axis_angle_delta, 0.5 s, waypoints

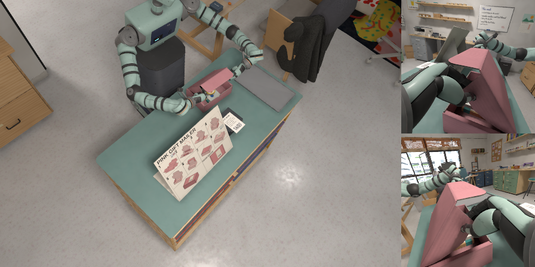R 578 -94 958, -57 59 -57, 65 75 13, 0, tips 9 34 104, 17 45 105, 4 47 107. L 581 96 960, -59 -57 -58, -62 77 -12, 2, tips 8 -30 104, 19 -43 106, 4 -45 106. Base. Camera 1217 -752 2239, -31 34 -89, 66 75 5

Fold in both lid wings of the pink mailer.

right position: 1.5 0.0 -4.1; rotation: 0.70 0.68 -0.22 6.7; thumb: 1.7 2.7 -1.4; index: -0.1 -1.4 -0.6; middle: 0.0 -1.7 -1.1
left position: 1.4 -0.1 -4.0; rotation: -0.71 0.67 0.23 6.8; gripper: 0.0; thumb: 1.7 -2.8 -1.3; index: -0.2 1.6 -0.8; middle: 0.1 1.5 -1.0
base: 0.0 0.0 0.0
